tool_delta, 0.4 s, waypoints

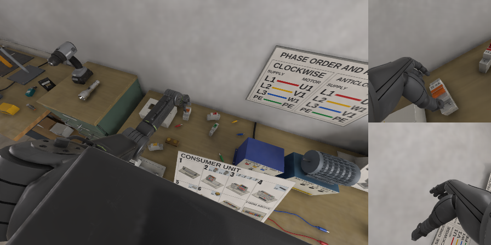R 502 25 155, -16 -8 98, 97 15 17, 81, tips 13 -10 103, 18 89 104, 3 89 105, -11 90 102, -24 88 86. L 18 663 534, 20 98 -6, -29 0 -96, 41, tips 13 -3 104, 13 -76 105, 5 -37 62, -8 -33 55, -18 -33 50. Base. Head 22 58. Camera 1546, 0 85 53, 100 0 0

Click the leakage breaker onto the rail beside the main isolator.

R500500500 L491496542500499499493t500495500i500506500m500500500r500500499l500500500 B500500500 E499500
